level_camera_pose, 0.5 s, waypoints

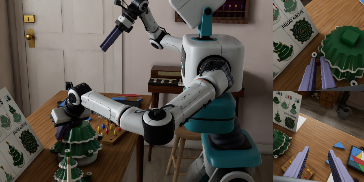R -147 295 1670, -63 77 -12, -19 0 98, 52. L -274 551 1253, -38 78 50, 80 0 60, 12. Base. Camera 689, 0 29 96, 100 -1 0
R463574668437577488481500598052 L432638563462578550580500560012 B500500500

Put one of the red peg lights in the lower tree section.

L423643570463578550580500559000
